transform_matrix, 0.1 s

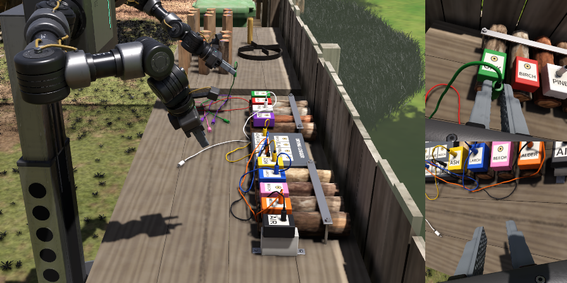R 478 -401 1145, 33 41 -85, 33 -89 -30, 27. L 528 505 1049, 81 2 -58, 3 -100 1, 13. Base. Camera 589 -1634 1701, -6 91 -42, 100 7 0
right matrix: 0.883 0.331 0.333 0.478 0.179 -0.893 0.413 -0.401 0.434 -0.305 -0.848 1.145; gripper: 0.027
left matrix: 0.584 0.034 0.811 0.528 0.024 -0.999 0.025 0.505 0.811 0.006 -0.585 1.049; gripper: 0.013
base: 0.000 0.000 0.000

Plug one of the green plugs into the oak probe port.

right matrix: 0.883 0.331 0.333 0.478 0.179 -0.893 0.412 -0.401 0.434 -0.305 -0.848 1.145
left matrix: 0.584 0.034 0.811 0.528 0.026 -0.999 0.024 0.506 0.812 0.007 -0.584 1.051; gripper: 0.000
